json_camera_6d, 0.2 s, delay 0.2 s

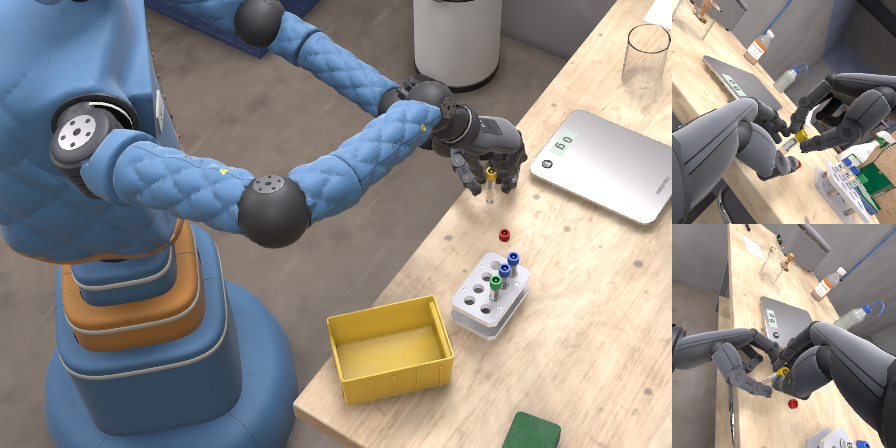R 242 -86 1748, 8 62 78, 95 -27 12, 14, tips 17 30 124, 24 57 124, 6 62 124, -14 43 57. L 245 -64 1777, 20 82 -54, -98 19 -6, 32, tips 17 -22 123, 26 -71 124, 6 -71 125, -13 -40 66. Camera 1409, -7 -62 -78
{"right": {"position": [0.242, -0.086, 1.748], "rotation": [-0.291, -0.734, 0.613, 0.953, -0.275, 0.124], "gripper": 0.014, "thumb": [0.017, 0.030, 0.124], "index": [0.024, 0.057, 0.124], "middle": [0.006, 0.062, 0.124], "ring": [-0.014, 0.043, 0.057]}, "left": {"position": [0.245, -0.064, 1.777], "rotation": [-0.054, -0.542, -0.839, -0.979, 0.194, -0.063], "gripper": 0.032, "thumb": [0.017, -0.022, 0.123], "index": [0.026, -0.071, 0.124], "middle": [0.006, -0.071, 0.125], "ring": [-0.013, -0.040, 0.066]}}

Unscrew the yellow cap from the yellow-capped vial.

{"right": {"position": [0.237, -0.104, 1.721], "rotation": [-0.265, -0.739, 0.620, 0.953, -0.300, 0.049], "gripper": 0.037, "thumb": [0.017, 0.020, 0.124], "index": [0.026, 0.073, 0.124], "middle": [0.006, 0.073, 0.124], "ring": [-0.013, 0.041, 0.065]}, "left": {"position": [0.245, -0.064, 1.777], "rotation": [-0.053, -0.542, -0.838, -0.979, 0.194, -0.063], "gripper": 0.032, "thumb": [0.017, -0.022, 0.123], "index": [0.026, -0.071, 0.124], "middle": [0.006, -0.071, 0.124], "ring": [-0.013, -0.040, 0.067]}}
